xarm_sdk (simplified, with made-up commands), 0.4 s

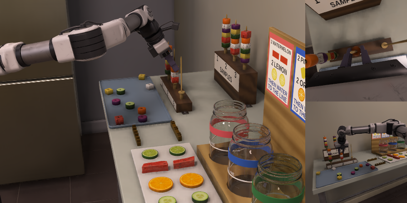R 823 299 121, 49 11 -86, 22 -97 0, 26. Base. Camera 839 -1265 643, -6 92 -39, 100 5 -4
arm.set_servo_cartesian([823.3, 299.2, 120.8, 179.9, -30.4, 13.0])
arm.set_gripper_position(201)
base.move(0.0, 0.0, 0.0)

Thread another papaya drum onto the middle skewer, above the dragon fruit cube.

arm.set_servo_cartesian([823.2, 299.3, 118.9, 179.9, -30.3, 13.0])
arm.set_gripper_position(317)
base.move(-0.2, 0.0, 0.0)
